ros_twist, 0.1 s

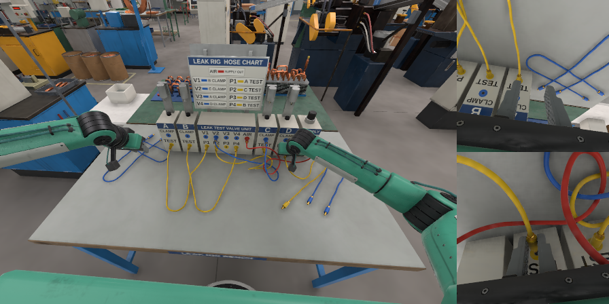R 711 -227 879, 50 0 -86, 0 100 0, 14. L 573 376 1007, 50 -1 -87, 1 100 0, 35. Base. Camera 136 6 1461, 70 5 -71, 7 -100 0

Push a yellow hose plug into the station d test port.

right_twist: {linear: {x: 0.036, y: -0.003, z: -0.001}, angular: {x: 0.00, y: 0.00, z: 0.00}}
right_gripper: {position: 0.000}
left_twist: {linear: {x: 0.000, y: 0.000, z: 0.000}, angular: {x: 0.00, y: 0.00, z: 0.00}}
left_gripper: {position: 0.035}
cmd_vel: {linear: {x: 0.000, y: 0.000}, angular: {z: 0.00}}
